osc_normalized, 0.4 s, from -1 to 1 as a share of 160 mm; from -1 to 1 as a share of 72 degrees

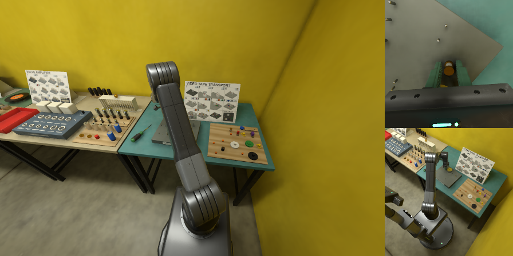R 613 275 896, 0 1 -100, 85 53 0, 27. Base. Head 8 43. Camera -86 13 1527, 72 10 -69, 14 -99 0

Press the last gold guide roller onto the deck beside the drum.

[0.004, -0.193, 0.288, -0.001, -0.002, -0.045, 0.44, 0.000, 0.000, 0.000, 0.000, 0.000]
